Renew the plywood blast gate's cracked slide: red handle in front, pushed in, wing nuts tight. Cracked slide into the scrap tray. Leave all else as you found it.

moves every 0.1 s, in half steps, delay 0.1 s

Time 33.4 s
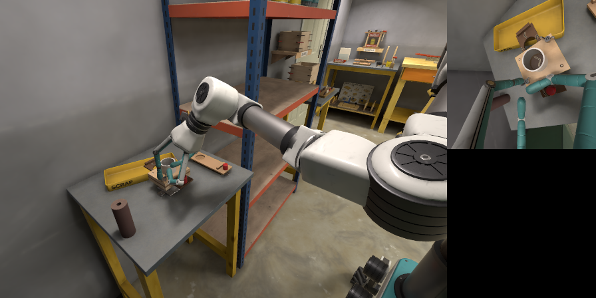C531 R455594374444583509582556487008t500500700i514508646m487508646e557539298

R503432534500498500500
R507444570500496500500e453476545
R510464602500492500500e440488570
R511484624500492500500
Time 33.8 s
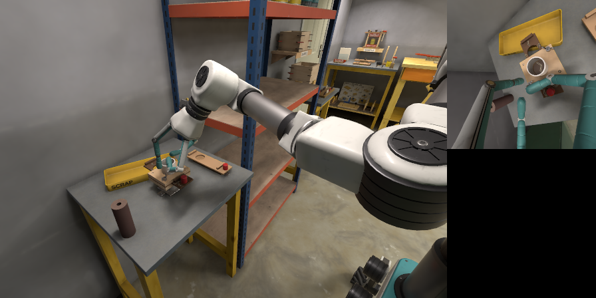C531 R455586380444583508582556489008t500500700i514508646m487508646e552535303

R512494626500492500500
R510508610500492500500
R510520584
R506538552
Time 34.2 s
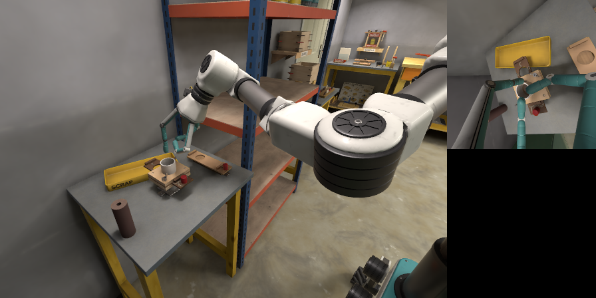C531 R457585397444583506583556492008t500500700i514508646m487508646e545536314

R506550526
R505550509
R504542502
R503528499
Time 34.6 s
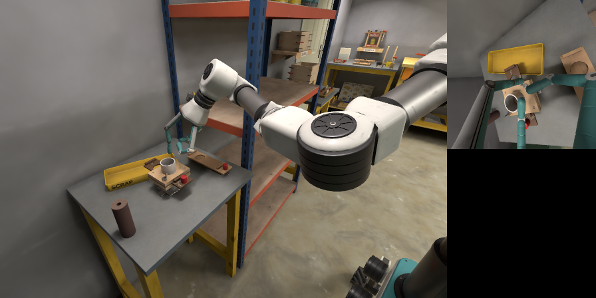C531 R457592403444583505583556493008t500500700i514508646m487508646e543540320

hold
hold
hold
hold
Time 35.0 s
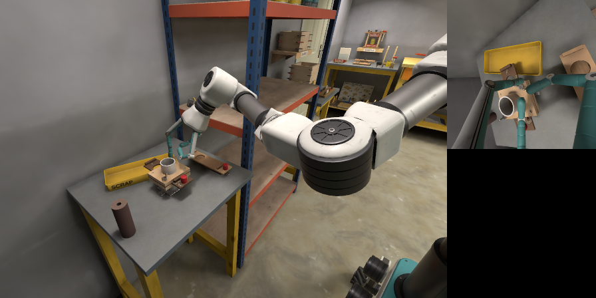C531 R457596403444583505583556493008t500500700i514508646m487508646e544542320

R495496491
R487496484
R487496473
R496496468
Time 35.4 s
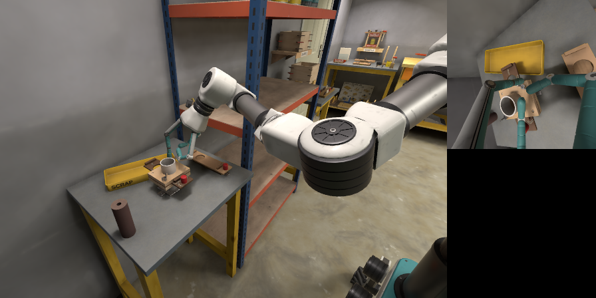C531 R456596402444583505583556493008t500500700i514508646m487508646e544542319

R509496467
R519496469
R531496478e510498480
R537496489
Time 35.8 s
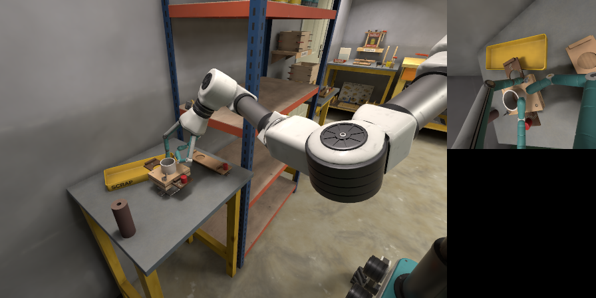C531 R457596398444583505583556493009t500498701i514508646m487508646e546542316

R536496506
R532496518t500504498
R520496530t500505498
R511496537t500506497
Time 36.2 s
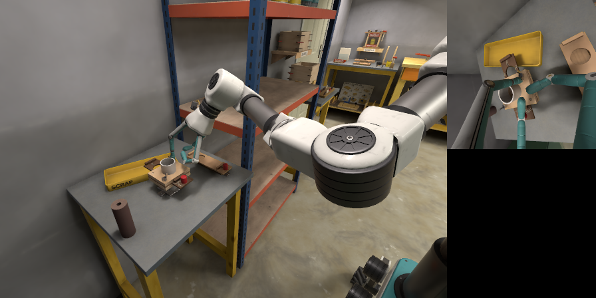C531 R461596398444583505582556493010t500497701i514508646m487508646e547542314

R495496537
R484496532t500503499
R473496519
R468496504t500498501
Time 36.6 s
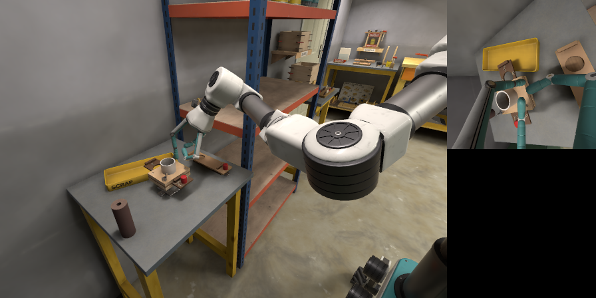C531 R460596403444583505583556493012t500505697i514508646m487508646e545543319

R470496488t500496502
R475498477t500493503
R488498467t500492503
R501496461t500493503
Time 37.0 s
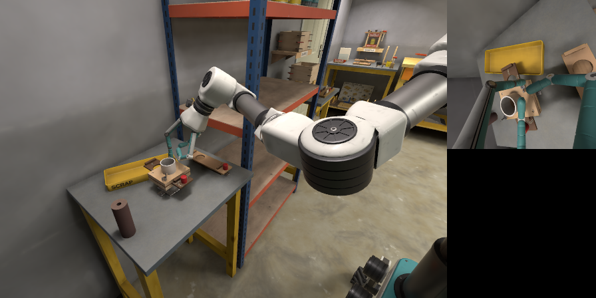C531 R456596402444583505583556493010t500503699i514508646m487508646e544542319

R515496463t500495502
R527494472
R534496486
R537496500t500502499
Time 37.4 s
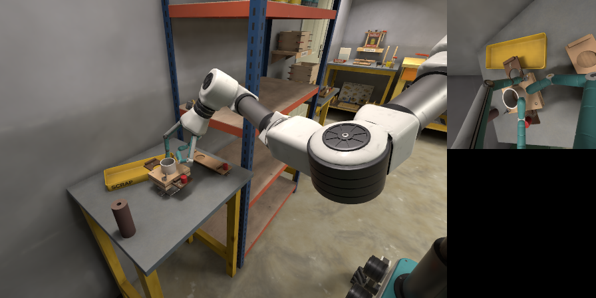C531 R457596397444583505583556493011t500495702i514508646m487508646e546542315

R533496514t500504498
R526496526t500506498
R514496534t500508497
R500496541t500508497e478496536
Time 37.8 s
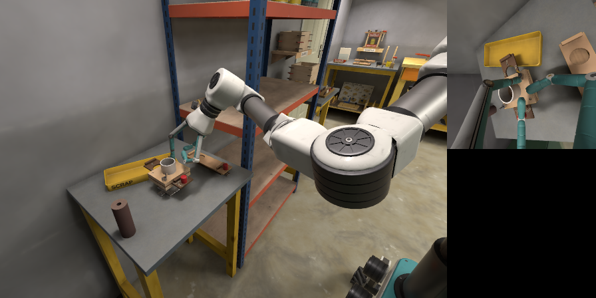C531 R461596398444583504582556493011t500495701i514508646m487508646e547543314

R488498540t500506498
R474498526
R469498507t500498501
R468496493
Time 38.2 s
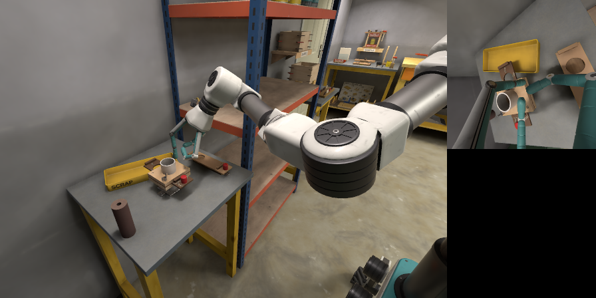C531 R459596403444583505583556493012t500506698i514508646m487508646e545542319

R474496478t500494502
R484496470
R501496466
R514494467
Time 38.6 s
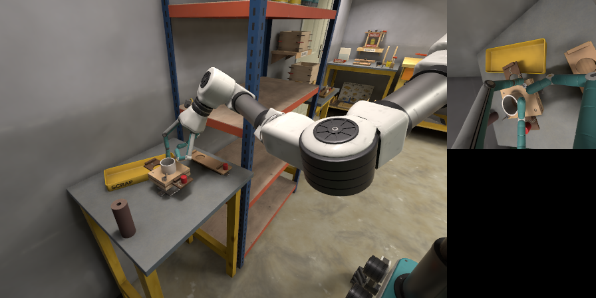C531 R455596400444583505583556493008t500500699i514508646m487508646e545541318

R525494476
R534496486
R535496499
R534496512
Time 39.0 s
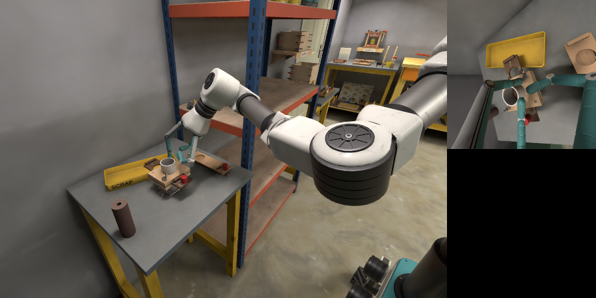C531 R459596397444583505582556493008t500500699i514508646m487508646e547542314

R525496523
R516498530
R500498532
R488498530
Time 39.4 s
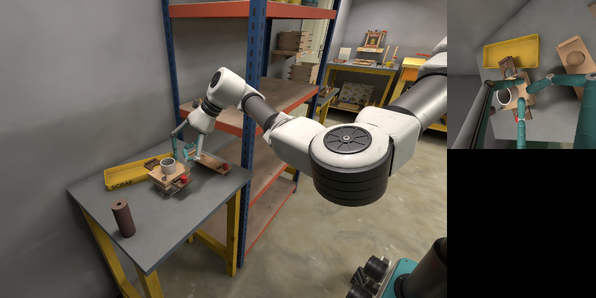C531 R462596400444583505583556493008t500500699i514508646m487508646e547543315

R484496522
R486496512
hold
hold
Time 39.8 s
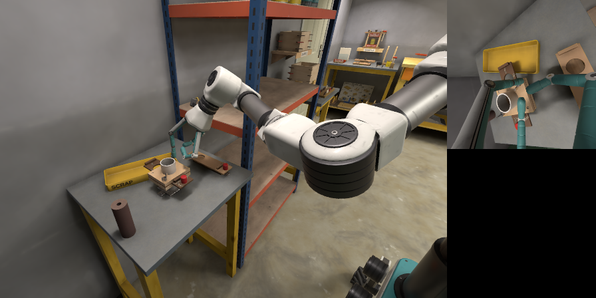C531 R459596403444583505583556493008t500500699i514508646m487508646e545543319

hold
hold
hold
R501480498500498500500
R500462496500494496500
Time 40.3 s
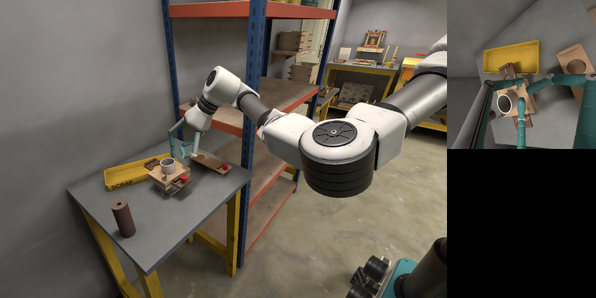C531 R459596403444583505583556493008t500500699i514508646m487508646e544543319

R493440491502484486500e474460522
R489432485504476474500
R487436484505474472500
R491452485506476474500
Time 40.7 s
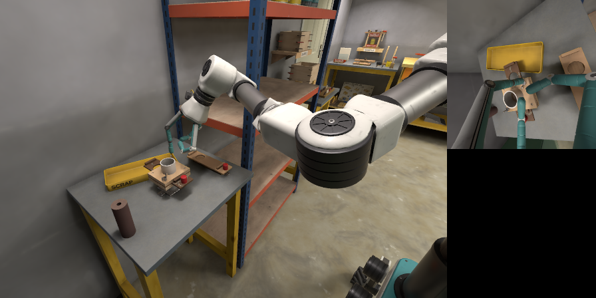C531 R458588401451587502587549501008t500500699i514508646m487508646e540536322

R497468492
hold
hold
R503494499
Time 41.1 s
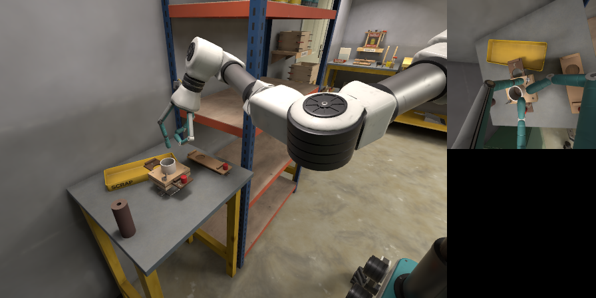C531 R457584400459591500591541509008t500500699i514508646m487508646e539534324

hold
hold
Rt500495502i502501505m498501505
Rt500472508i513507528m487508528
Rt500438507i539522548m461522548
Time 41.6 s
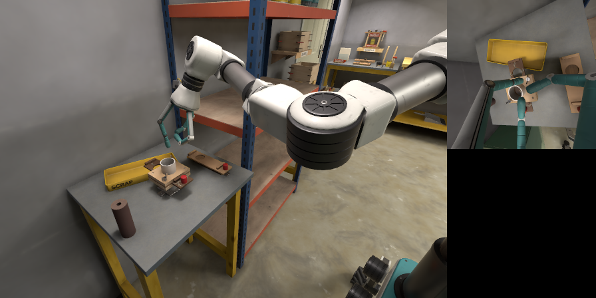C531 R457583400459591500591541510013t500496701i515509650m485508650e539534325

Rt500429501i555532544m445532544
Rt500436492i547527523m453527523
hold
Ri513508500m487508500
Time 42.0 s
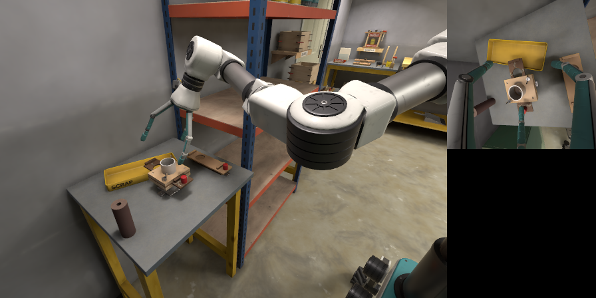C531 R457583400459591500591541509160t500412702i574543700m426543700e539534325

Ri507504499
hold
R503496499501498498500t500505500i494496500m507496500
R502498501500494494500t500511500i490494500m510494500
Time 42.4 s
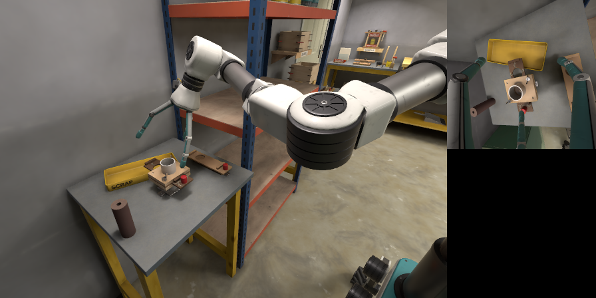C531 R457583400459591500591541510175t500404700i583548700m417548700e539534325

R500498500502490490500t500512500i490494500m509494500
R500498500503488488500t500511500i491495500m509495500
R500500500504486486500t500511500i491495500m509495500
R500498500504486486500t500511500i491495500m509495500
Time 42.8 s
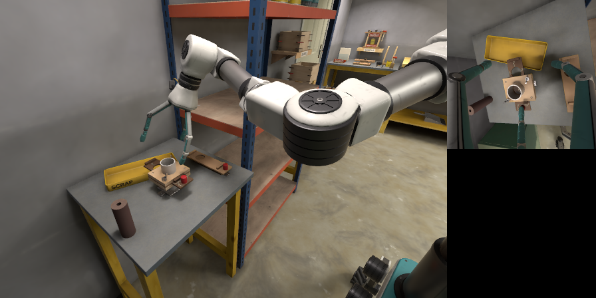C531 R457584400464593499592536515147t500420700i569540700m431540700e538533327

R499500502504486486500t500511500i491495500m509495500
R500500500502486486500t500511500i491495500m509494500
R501500498502486486500t500511500i491495500m509494500
R500498500504488486500t500511500i491495500m509495500
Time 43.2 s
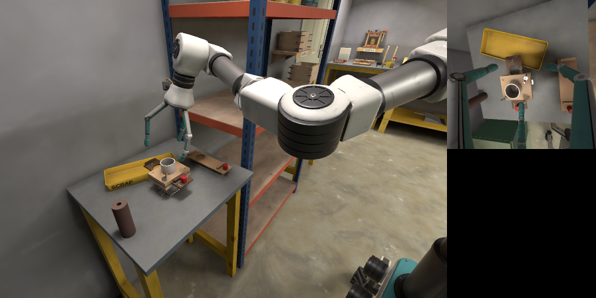C531 R457585400472596498593527523116t500437700i556532700m444532700e536532331

R502498501504488486500t500511500i490494500m510495500
R500498500504486486500t500511500i490494500m510495500
R500500500503486488500t500511500i490494500m510494500
R500500500503486488500t500512500i490494500m510494500
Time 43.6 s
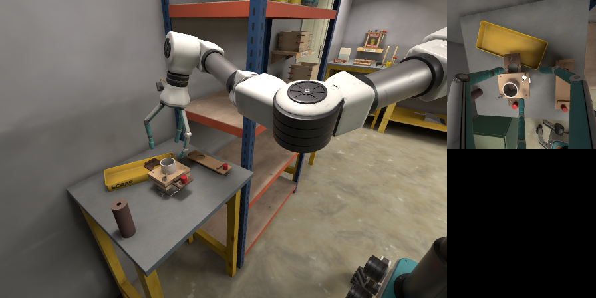C531 R457585400480598498593520530087t500451700i544525700m456526700e535531335

R501500498504486486500t500512500i490494500m510494500
R500500500502486486500t500512500i490494500m510494500
R500500500502488486500t500513500i489494500m511494500
R500500500502488486500t500513500i489494500m511494500
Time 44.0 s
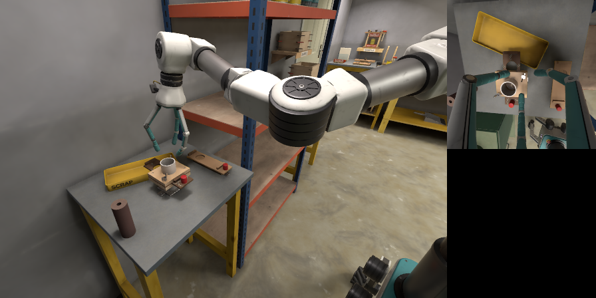C531 R457586400487599498592513537061t500465700i533519700m467519700e534531337

R500498500504488486500t500513500i489494500m511494500
R501500498503486488500t500506500i490494500m510494500
R501500498503486488500t500504500i495497500m505497500
R503500499503488488500t500504499i496498499m504498499
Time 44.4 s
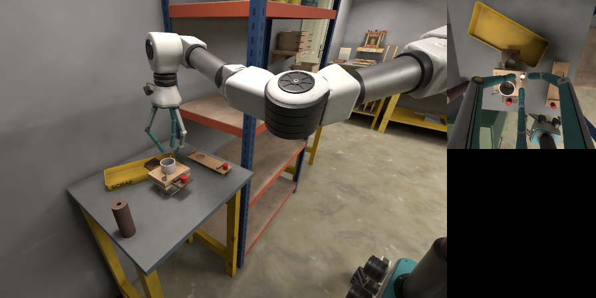C531 R457586400494600499590506543032t500479700i519511700m480511700e532529342

R503498499502490490500t500501500m502499500
Ri499499500
Rt500499500
hold
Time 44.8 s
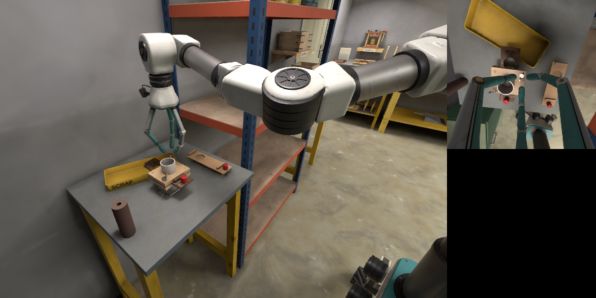C531 R458587400500600500588500548027t500480700i517510699m483510700e532528344

hold
R503512499500496500500
R503526499500492500500
R504538500500490500500
R504540500
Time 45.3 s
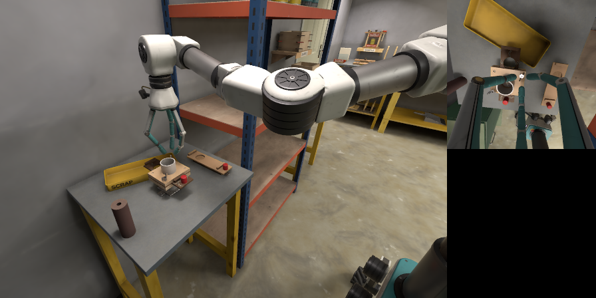C531 R457589400500600500587500550027t500480699i517510700m483510700e532530345

R504536500
R504532500
hold
R503510499
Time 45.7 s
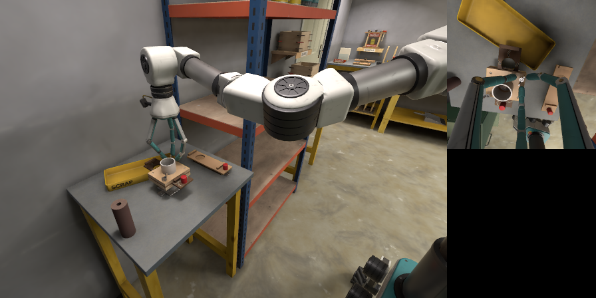C531 R458595400500600500585500552027t500480699i517510700m483510700e533532345

hold
R503498499500498500500t500502500i497499500m503498500
Rt500505500i495497500m505497500
Rm505497500
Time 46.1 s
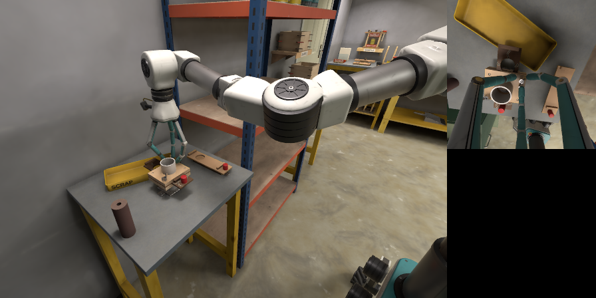C531 R457596400500600500585500553024t500481699i516509700m485509700e533533345

R504496500t500505500i495497500m505497500
Rt500505500i495497500m505497500
Rt500505500i495497499m505497499
Rt500505500i500500499m501499499
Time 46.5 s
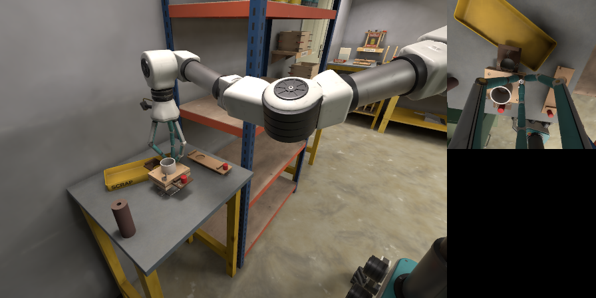C531 R458596400500600500585500553013t500487699i511507700m489507700e533533345

Rt500503499i496497498m505496498
Rt500506497i490493496m510493496
hold
Rt500506498
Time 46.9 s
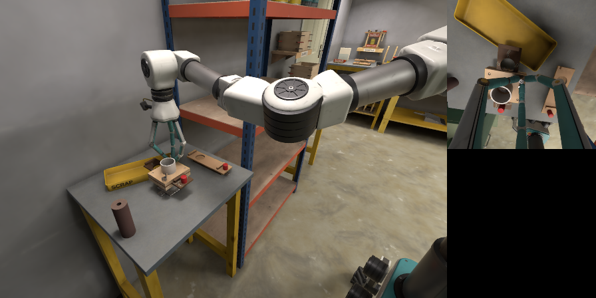C531 R458596400500600500585500553009t500489699i509506699m491506700e533533345

Ri493494497
hold
Rt500507498
hold
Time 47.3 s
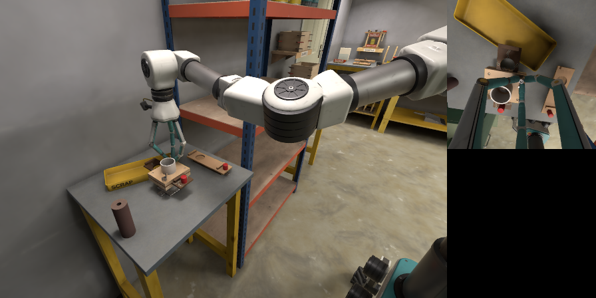C531 R458596400500600500585500553008t500489699i509506699m492506700e533533345

hold
R503490499
R503482499
R503470499
R504460500m508492497
R513444495502496501500
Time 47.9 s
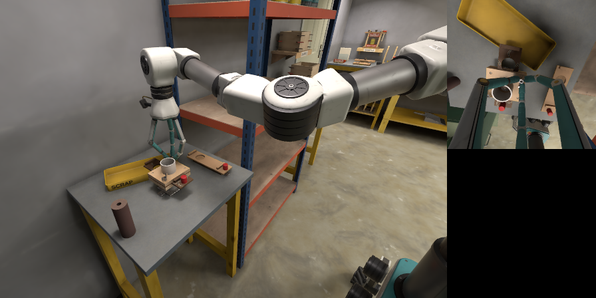C531 R458593400500600500585500553008t500489699i509505699m492505700e532531345

R529434488502490501500e498462469
R559444468500474500500e508454423
R589464448500460500500t500506498i495494498m506496497e519448387
R614484435500450500500t500505498i496495499m504497498e534472371
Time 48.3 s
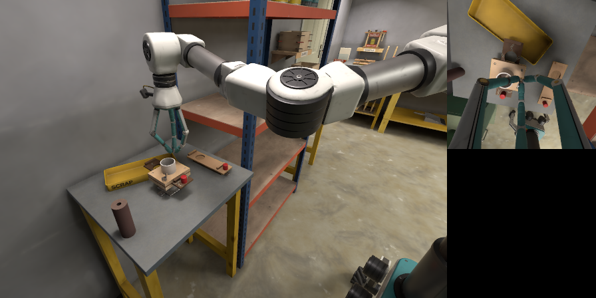C531 R462585397499600500580501559007t500489699i509506699m492504700e533527339

R623496428501446498500t500506498i495494498m505496498e545480371
R621516433501448498500t500507497i493494497m506495497e550490386
R607540441501454498500t500508497i492493497
R575576460501468498500
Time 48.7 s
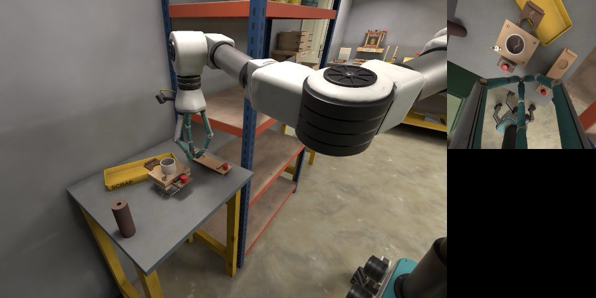C531 R480586387499600500561501579008t500489699i509505700m492504699e539523317

R543606479t500505499i495495498m504497499
R520618493
R509614499499498497500
R504590500t500506498i496495498m504496498
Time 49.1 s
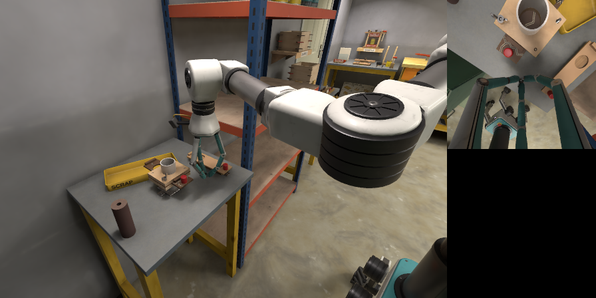C531 R487602383500600500552500585008t500488699i509505700m492505700e545530310

R503564499500500500500
R503534499
hold
hold
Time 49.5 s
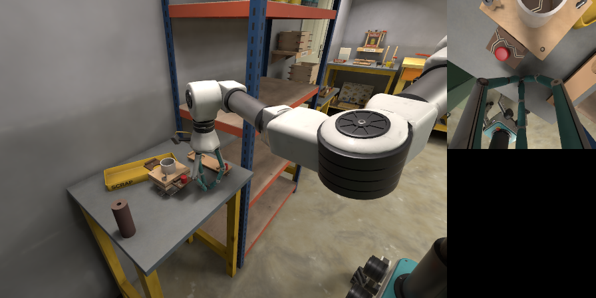C531 R487612383500600500552500585008t500488699i509505700m492505700e546536311

hold
R502498501
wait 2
R503500499
R503502499
R503506499
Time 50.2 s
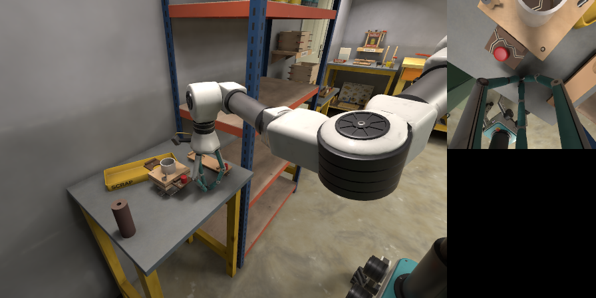C531 R487613383500600500552500585008t500488699i509505700m492505700e546536311

R503506499
R503506499
R503506499
R503496499
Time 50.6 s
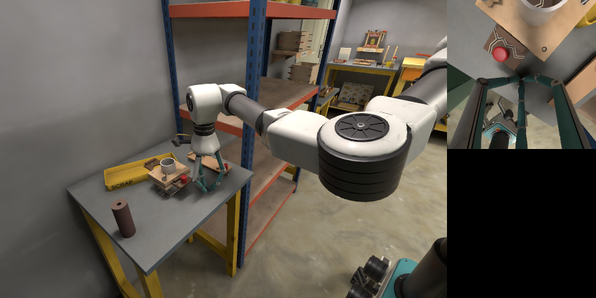C531 R487614383500600500552500585008t500488699i509505700m492505700e547537311

Rt500507497i495494497
hold
Rt500507498i495494498
hold
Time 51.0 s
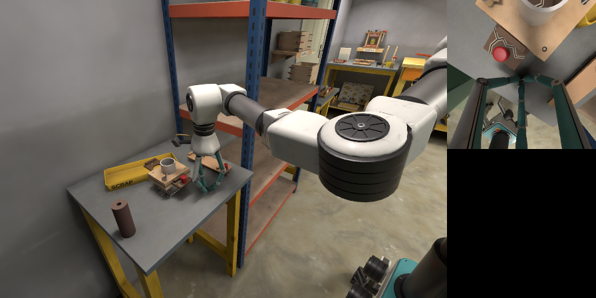C531 R487614383500600500552500585008t500489699i509505699m492505699e547537311

hold
Rt500505498i496495498m502497499
Rt500502499i499498499m501499499
Rt500499500i501500500m499500500
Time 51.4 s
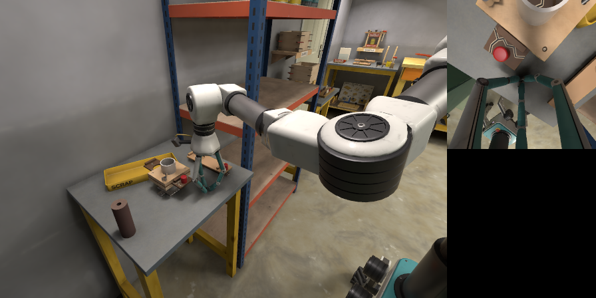C531 R487614383500600500552500585008t500488699i510505700m492505700e547537311

Rt500499500i501501500m499501500
Rt500498500i502501500m498501500
Rt500498500i503501500m498501500
Rt500495500i506503500m494503500
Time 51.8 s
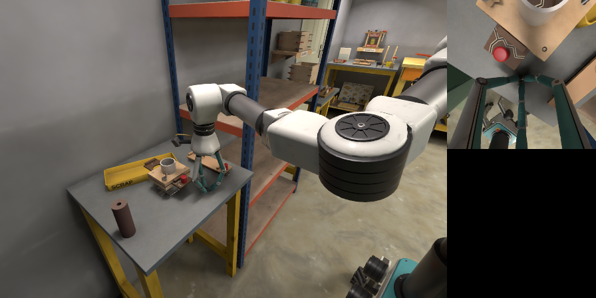C531 R487614383500600500552500585013t500486699i511506700m490506700e547537311

Rt500494500i506503500m493504500
Rt500496500i504503500
hold
R502494501
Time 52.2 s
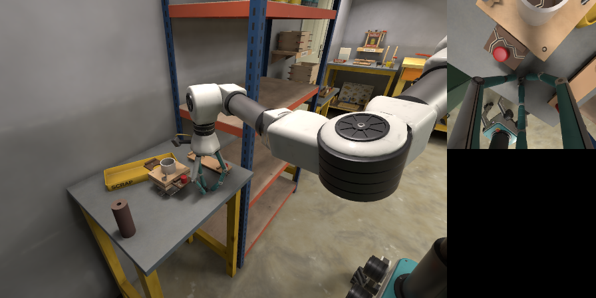C531 R487614383500600500552500585026t500480699i517509700m484510700e547537311

R502482501
R503462499
R503430499
R503402499
